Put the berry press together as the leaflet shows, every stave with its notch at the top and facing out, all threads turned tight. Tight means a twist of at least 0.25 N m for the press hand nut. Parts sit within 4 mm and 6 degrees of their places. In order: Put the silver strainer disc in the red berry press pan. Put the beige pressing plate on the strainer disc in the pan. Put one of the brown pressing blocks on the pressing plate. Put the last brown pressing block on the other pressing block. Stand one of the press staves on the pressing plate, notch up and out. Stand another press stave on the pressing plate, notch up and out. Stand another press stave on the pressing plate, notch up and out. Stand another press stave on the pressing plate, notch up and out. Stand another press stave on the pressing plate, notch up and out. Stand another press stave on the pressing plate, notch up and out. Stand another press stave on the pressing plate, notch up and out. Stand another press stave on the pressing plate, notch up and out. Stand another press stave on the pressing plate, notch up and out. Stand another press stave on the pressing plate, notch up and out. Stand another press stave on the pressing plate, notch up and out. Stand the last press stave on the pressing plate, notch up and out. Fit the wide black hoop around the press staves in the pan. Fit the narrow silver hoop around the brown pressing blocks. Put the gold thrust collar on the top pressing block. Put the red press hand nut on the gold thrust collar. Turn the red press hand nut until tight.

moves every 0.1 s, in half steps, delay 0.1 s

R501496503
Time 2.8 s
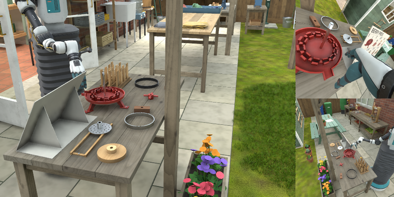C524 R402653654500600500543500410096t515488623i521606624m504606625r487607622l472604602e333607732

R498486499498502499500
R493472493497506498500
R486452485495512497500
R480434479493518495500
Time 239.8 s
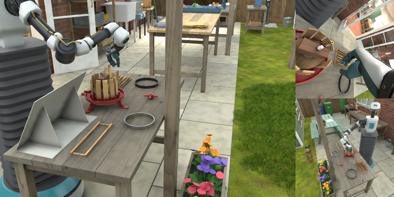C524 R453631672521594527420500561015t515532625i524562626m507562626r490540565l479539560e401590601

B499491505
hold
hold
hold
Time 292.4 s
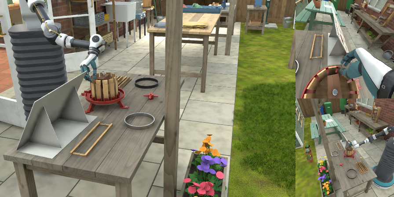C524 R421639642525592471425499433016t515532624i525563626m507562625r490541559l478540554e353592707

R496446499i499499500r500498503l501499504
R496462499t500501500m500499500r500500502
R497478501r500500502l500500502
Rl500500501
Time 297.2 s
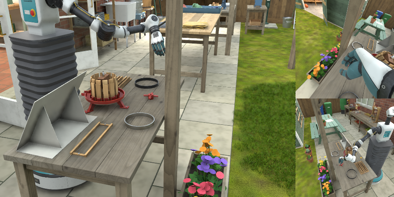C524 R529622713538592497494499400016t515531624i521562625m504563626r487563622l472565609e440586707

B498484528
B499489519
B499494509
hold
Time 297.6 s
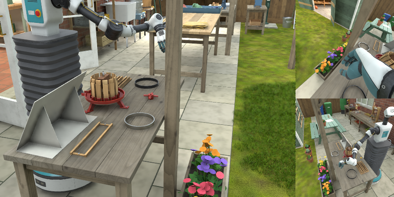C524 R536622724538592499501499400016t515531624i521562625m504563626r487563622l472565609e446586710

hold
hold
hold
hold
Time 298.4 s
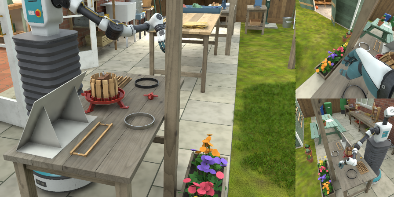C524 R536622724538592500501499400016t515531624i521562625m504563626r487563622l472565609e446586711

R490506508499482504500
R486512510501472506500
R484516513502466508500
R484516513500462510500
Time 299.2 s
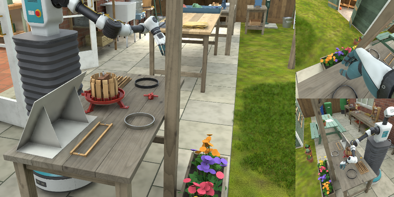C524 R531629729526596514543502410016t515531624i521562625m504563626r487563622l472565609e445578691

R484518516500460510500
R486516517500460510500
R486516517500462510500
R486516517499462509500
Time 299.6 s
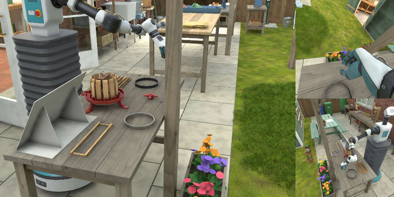C524 R528634733514597520566506425016t515531624i521562625m504563626r487563622l472565609e447569685

R483518518499460509500
R483518518499460509500
R486516517497462508500
R486516517496462509500
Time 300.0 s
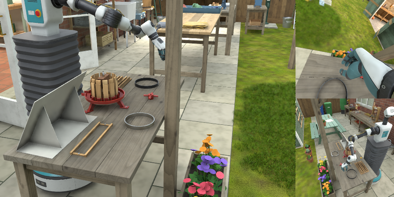C524 R525638737502598521584510447016t515531624i521562625m504563626r487563622l472565609e448564683

R485518519496462509500
R483518518495462507500
R482518519494462505500
R484518520494460505500
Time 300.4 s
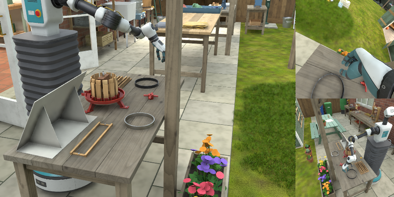C524 R521643740491598516595514471016t515531624i521562625m504563626r487563622l472565609e446569684

R484518520494462505500
R484518520492462504500
R484518520492460504500
R484518520492460504500
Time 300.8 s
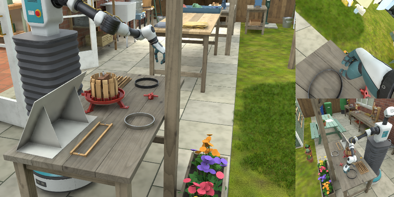C524 R518647744483598507599517498016t515531624i521562625m504563626r487563622l472565609e443576686

R482518519492460504500
R481518521491462503500
R481518521491462503500
R483518522490460500500
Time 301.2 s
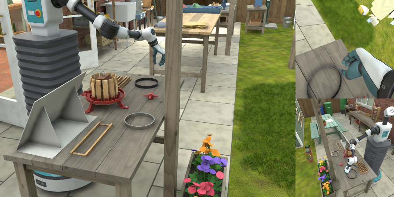C524 R515652747480598496595521524016t515531624i521562625m504563626r487563622l472565609e441583690

R484518520491460499500
R482518519491462499500
R480520518491462499500
R481520521491462499500
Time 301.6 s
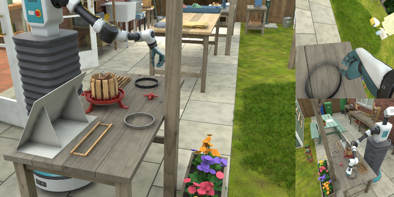C524 R512656751483597484584523548016t515531624i521562625m504563626r487563622l472565609e439589694

R481518521491460499500
R481518521489460498500
R480518518489462498500
R479518520489462498500
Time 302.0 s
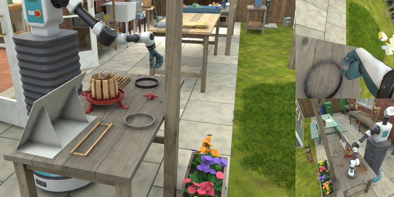C524 R508661755490596473568526569016t515531624i521562625m504563626r487563622l472565609e437595700

R481518521492462497500
R480520518492462497500
R480520518491462496500
R481524516491464496500
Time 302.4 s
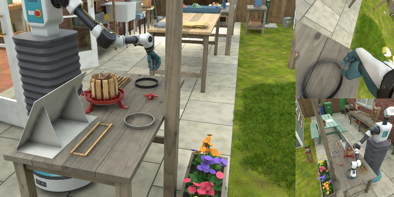C524 R505666758500594466547530583016t515531624i521562625m504563626r487563622l472565609e434599704

R481530516492466497500
R487538513496474499500
R490540508496484499500
R495526504498492499500
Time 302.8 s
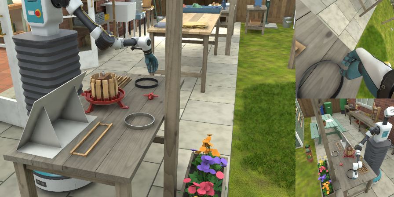C524 R503672761509592462530533589016t515531624i521562625m504563626r487563622l472565609e431602709

hold
hold
hold
hold
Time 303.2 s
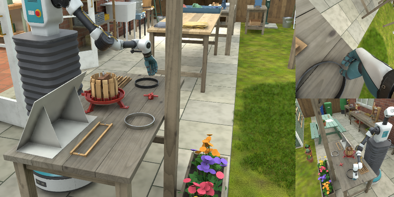C524 R502676761510592462527534590016t515531624i521562625m504563626r487563622l472565609e430604711

R499514502
R498532503
R498538503
R499532502
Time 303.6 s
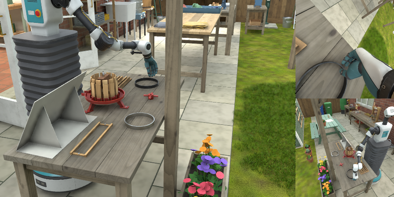C524 R502680762510592462527534590016t515531624i521562625m504563626r487563622l472565609e429605715

R499518502
hold
hold
Rt500505500i500498501m500494500r500494500l501494500
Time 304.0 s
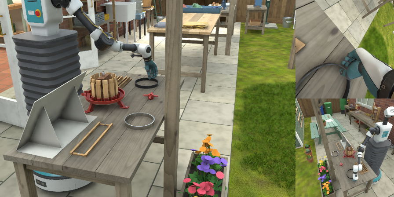C524 R503684762510592462527534590015t515531624i521560625m504563626r487563622l472565609e429606718

hold
Ri500497501m500494500r500494500
Rt500504500i500496500m500494499r500494500l500495500
Rt500499500i500496500m500494499r500494500l500495500
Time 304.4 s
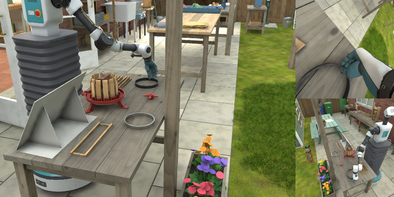C524 R503684762510592462527534590007t515535624i521557625m504557626r487557622l473560609e429606718

Ri500495500m500495500l500495500
Rt500501499i500499500m500501500r500496499l500494500
Rt501514496i500496498m500499499
Rt502525491i499491495m500496497r500498500
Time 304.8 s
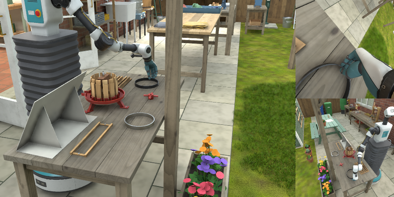C524 R503684762510592462527534590003t515535624i521553625m504552625r487551622l472553610e429606718

Rt503531486i499486493m501493496
R497496501t503528487i499484493m501493496
R497492501t502520492i500487495m501494497r500499500
R499474502t502518493i500488495m500494497
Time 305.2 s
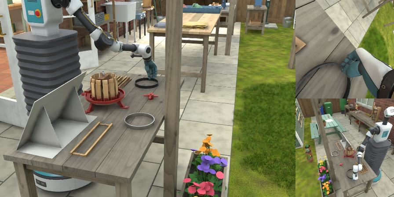C524 R502684762510592462527534590000t515540624i520553625m505553625r487549622l472551609e429606717

R499450502
R494426505497502501500t502521491i499486494m500493497
R487410513497506501500t502525488i499485493
R475402526497510501500t502530486i499484493m500492496
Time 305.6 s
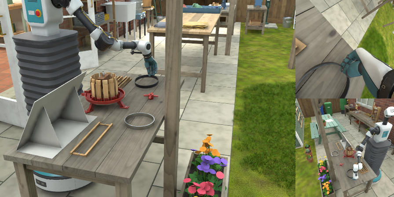C524 R502676762510592462527534590000t516538624i521553625m504553625r487549622l472551609e430604712

R464400538496514502500
R457400548495516504500t501529486
R458400551493516503500i501483492
R458400551493516503500
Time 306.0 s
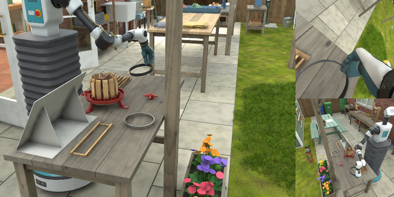C524 R494654770505591459536536586000t517539624i519554625m503551624r487549622l472551609e432602710

R459402549495516504500
R457402548495516504500
R458408547495516504500
R466422539496512502500
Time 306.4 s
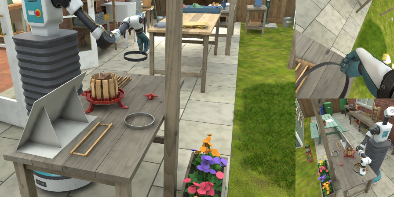C524 R486634780499590457546539580000t518539624i524553625m503551624r487549622l472551609e432603722

R475442529496508502500t499528486
R485468514
hold
R497496501
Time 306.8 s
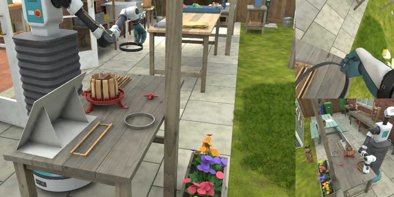C524 R481625785497589455549540577000t517539624i524553625m503551624r487549622l472551609e431604729

hold
R497494501 B499500499
B495499492
B486498480
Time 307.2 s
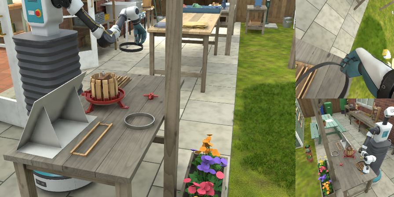C524 R482625785496589455549540577000t517538624i524553625m503551624r487549622l472551609e431604727

B475498465
B464497451
B456496440
B451496433
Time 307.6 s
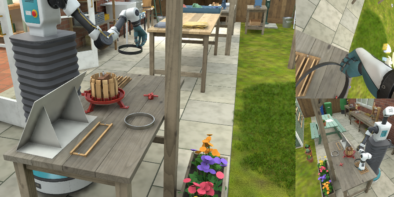C524 R481625757491589456558541571000t517538624i524553625m503551624r487549622l472551609e423603700

B448496428
B448496427
B449497428
B452497433
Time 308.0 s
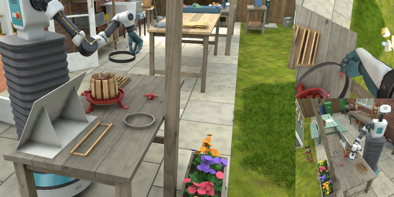C524 R472625705482590459572540557000t517538624i524553625m503551624r487549622l472551609e403604665

B458497442
B466497453
Rt498528486 B476498465
B487499481
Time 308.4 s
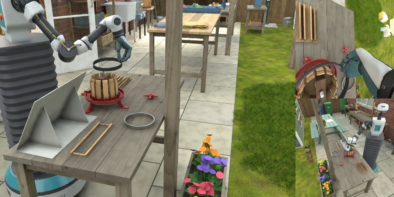C524 R456624668476590463580540545000t517538624i523553625m503552624r487549622l472551609e385604642

R506500509498500503500
hold
hold
hold
